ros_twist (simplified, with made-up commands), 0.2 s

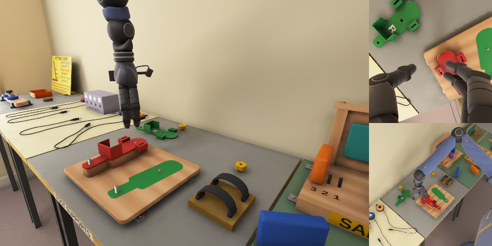R 746 -142 901, 1 -2 -100, -77 -64 0, 67, tips 0 -46 176, 15 44 178, -15 44 178. Camera 204 -547 1112, 88 34 -34, 36 -93 0

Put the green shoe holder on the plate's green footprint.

twist: {linear: {x: 0.231, y: 0.036, z: 0.002}, angular: {x: 0.01, y: 0.01, z: -1.24}}
gripper: {position: 0.068}
thumb: {thumb_x: 0.000, thumb_y: 0.000, thumb_z: 0.000}
index: {index_x: 0.000, index_y: 0.000, index_z: 0.000}
middle: {middle_x: 0.000, middle_y: 0.000, middle_z: 0.000}
